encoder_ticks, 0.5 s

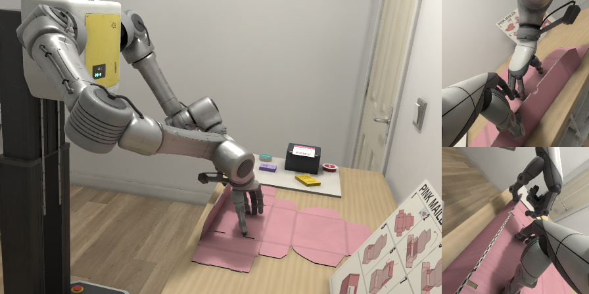R joints 53 53 -74 102 81 -35 -39, 614 -142 15, 20 2 -98, 3 100 3, 104, tips 9 -11 132, 25 112 135, 6 113 135, -11 113 131. L joints 29 15 -57 112 1 -81 50, 548 -49 67, 11 -6 -99, -92 36 -12, 20, tips 16 -28 122, 17 -81 124, 7 -47 80, -11 -44 71. Torso joints 811. Base. Camera 753 -1254 559, -19 94 -30, 97 23 9
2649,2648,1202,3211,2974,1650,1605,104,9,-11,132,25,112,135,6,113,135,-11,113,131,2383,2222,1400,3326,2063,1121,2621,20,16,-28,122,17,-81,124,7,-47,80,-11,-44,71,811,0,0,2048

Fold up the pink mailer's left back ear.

2649,2636,1193,3195,2968,1641,1607,93,10,-6,133,25,111,136,7,114,135,-11,114,131,2383,2269,1392,3410,2106,1146,2577,27,14,-21,123,16,-81,124,7,-47,80,-10,-44,71,811,0,0,2048
